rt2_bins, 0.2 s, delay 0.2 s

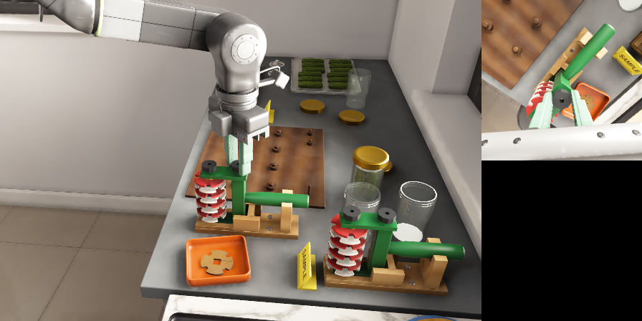R 555 -366 149, 0 0 -100, -26 -97 0, 27. Base. Camera 28 -770 596, 67 50 -55, 60 -80 -1

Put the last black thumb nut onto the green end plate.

0 128 128 128 128 128 127 158 128 128 128
